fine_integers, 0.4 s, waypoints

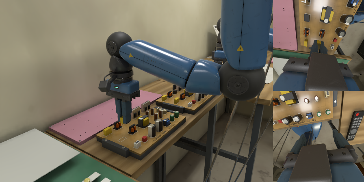R 230 -250 94, 0 0 -100, 0 -100 0, 94. L 359 257 71, 0 -1 -100, -100 0 0, 11. Camera -67 723 382, 59 -74 -34, -79 -61 -4
23022,-25015,9351,-31412,0,0,9400,35924,25654,7088,22212,-22137,115,1063

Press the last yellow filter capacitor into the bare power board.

23024,-25022,9345,-31419,9,8,9400,35004,28347,3418,22237,-22188,-13,566
